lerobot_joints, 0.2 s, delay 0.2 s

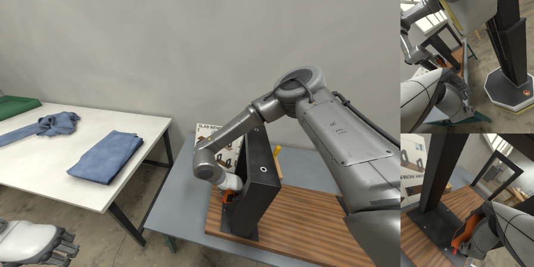R joints 101 31 -115 109 -85 85 6, 434 -135 872, 2 0 -100, -6 -100 0, 36, tips 14 24 134, 25 75 135, 7 77 135, -12 67 130. L joints -29 56 33 132 -75 96 114, 228 362 950, 0 0 -100, -6 100 0, 22, tips 15 -32 134, 26 -70 135, 7 -69 135, -11 -44 71. Torso joints 708. Base. Head -2 37. Camera 139 0 1421, 79 -3 -61, -4 -100 0
{"right_j1.pos": 100.5, "right_j2.pos": 30.8, "right_j3.pos": -115.1, "right_j4.pos": 109.1, "right_j5.pos": -85.2, "right_j6.pos": 85.2, "right_j7.pos": 5.5, "right_grip.pos": 34, "right_thumb_x.pos": 14.2, "right_thumb_y.pos": 24.0, "right_thumb_z.pos": 133.8, "right_index_x.pos": 25.3, "right_index_y.pos": 74.7, "right_index_z.pos": 135.4, "right_middle_x.pos": 6.9, "right_middle_y.pos": 76.7, "right_middle_z.pos": 135.3, "right_ring_x.pos": -11.7, "right_ring_y.pos": 66.6, "right_ring_z.pos": 130.1, "left_j1.pos": -28.5, "left_j2.pos": 56.4, "left_j3.pos": 32.7, "left_j4.pos": 131.6, "left_j5.pos": -75.1, "left_j6.pos": 95.9, "left_j7.pos": 114.4, "left_grip.pos": 21, "left_thumb_x.pos": 15.4, "left_thumb_y.pos": -31.6, "left_thumb_z.pos": 134.1, "left_index_x.pos": 25.8, "left_index_y.pos": -69.6, "left_index_z.pos": 135.3, "left_middle_x.pos": 7.2, "left_middle_y.pos": -69.2, "left_middle_z.pos": 135.4, "left_ring_x.pos": -10.8, "left_ring_y.pos": -43.5, "left_ring_z.pos": 71.2, "t1.pos": 708.3, "forward.pos": 0.0, "left.pos": 0.0, "turn_left.pos": 0.0, "pan.pos": -2.0, "tilt.pos": 37.4}

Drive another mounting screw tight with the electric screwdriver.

{"right_j1.pos": 100.1, "right_j2.pos": 30.5, "right_j3.pos": -115.4, "right_j4.pos": 108.8, "right_j5.pos": -85.6, "right_j6.pos": 85.0, "right_j7.pos": 5.6, "right_grip.pos": 20, "right_thumb_x.pos": 18.2, "right_thumb_y.pos": 65.0, "right_thumb_z.pos": 118.7, "right_index_x.pos": 22.6, "right_index_y.pos": 50.8, "right_index_z.pos": 127.2, "right_middle_x.pos": 6.2, "right_middle_y.pos": 62.5, "right_middle_z.pos": 130.3, "right_ring_x.pos": -11.4, "right_ring_y.pos": 64.2, "right_ring_z.pos": 129.5, "left_j1.pos": -28.4, "left_j2.pos": 56.5, "left_j3.pos": 32.6, "left_j4.pos": 131.6, "left_j5.pos": -75.0, "left_j6.pos": 95.8, "left_j7.pos": 114.5, "left_grip.pos": 21, "left_thumb_x.pos": 15.4, "left_thumb_y.pos": -31.6, "left_thumb_z.pos": 133.9, "left_index_x.pos": 25.9, "left_index_y.pos": -69.7, "left_index_z.pos": 135.1, "left_middle_x.pos": 7.2, "left_middle_y.pos": -69.2, "left_middle_z.pos": 135.4, "left_ring_x.pos": -10.8, "left_ring_y.pos": -43.5, "left_ring_z.pos": 70.5, "t1.pos": 707.9, "forward.pos": 0.0, "left.pos": 0.0, "turn_left.pos": 0.0, "pan.pos": -2.0, "tilt.pos": 37.4}
